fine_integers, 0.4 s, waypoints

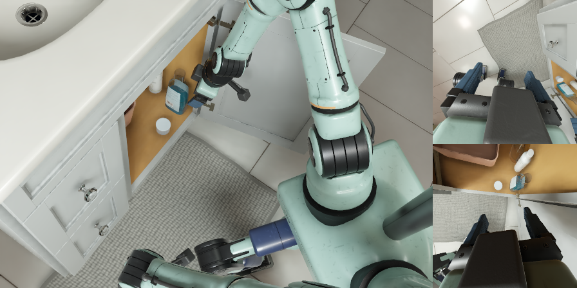R 66 -524 476, 10 -30 -95, -61 -77 18, 80. L 357 -69 528, 0 0 -100, 0 -100 0, 94. Camera 384 41 1500, -27 -35 -90, -93 35 14
6642,-52419,47597,27192,-9080,2828,7993,35705,-6891,52786,31414,-8,9,9400

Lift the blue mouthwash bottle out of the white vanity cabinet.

8166,-56002,46583,23580,-13140,4954,7993,35707,-6889,52790,31414,-7,12,9400
